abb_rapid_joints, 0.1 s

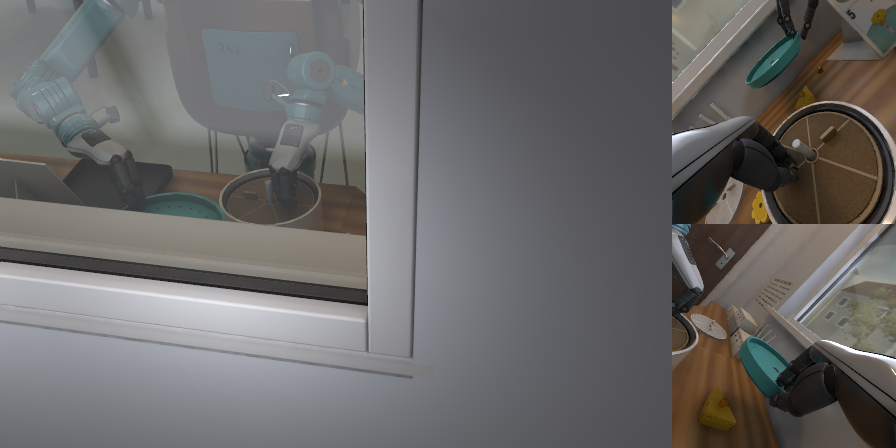R joints 64 31 -39 94 67 -48 -14, 657 -81 163, 32 38 -87, 56 67 50, 2, tips 15 37 125, 21 54 126, 4 56 125. L joints 52 33 -43 129 28 -100 47, 503 138 88, 0 0 -100, -99 17 0, 1, tips 15 -38 125, 21 -54 126, 4 -54 126. Torso joints 168. Camera 1743 443 960, -79 -14 -59, -15 99 -3
T_ROB_R: MoveAbsJ [63.9,31.2,-39.4,94.0,67.3,-48.0,-13.5], vmax, fine, tool0;
T_ROB_R: g_MoveTo 2.5;
T_ROB_R: Set_thumb [14.9,37.5,124.7];
T_ROB_R: Set_index [21.1,54.1,126.0];
T_ROB_R: Set_middle [3.6,55.8,125.5];
T_ROB_L: MoveAbsJ [52.4,32.5,-42.7,128.6,28.2,-99.6,46.7], vmax, fine, tool0;
T_ROB_L: g_MoveTo 0.9;
T_ROB_L: Set_thumb [15.3,-38.2,124.6];
T_ROB_L: Set_index [20.8,-54.3,125.9];
T_ROB_L: Set_middle [3.9,-54.0,125.8];
Set_torso [168.1];

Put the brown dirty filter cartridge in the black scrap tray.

T_ROB_R: MoveAbsJ [63.9,31.3,-39.3,94.1,67.4,-47.9,-13.5], vmax, fine, tool0;
T_ROB_R: g_MoveTo 0.0;
T_ROB_R: Set_thumb [17.4,48.8,121.3];
T_ROB_R: Set_index [20.5,45.9,122.7];
T_ROB_R: Set_middle [3.8,52.2,123.8];
T_ROB_L: MoveAbsJ [57.0,31.3,-41.0,129.6,32.2,-104.7,47.3], vmax, fine, tool0;
T_ROB_L: g_MoveTo 0.0;
T_ROB_L: Set_thumb [16.4,-53.1,119.6];
T_ROB_L: Set_index [20.1,-44.6,122.3];
T_ROB_L: Set_middle [4.3,-48.2,123.4];
